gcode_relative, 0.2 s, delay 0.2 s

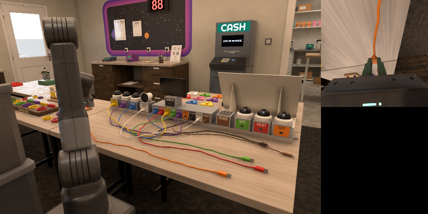R 385 436 82, 5 49 -87, -99 12 1, 14. Base. Camera -304 -561 453, 80 53 -29, 55 -84 -3

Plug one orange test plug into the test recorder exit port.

G91 G1 X50.5 Y-22.9 Z0.4 A0.3 B-0.2 C-7.6 S0.0
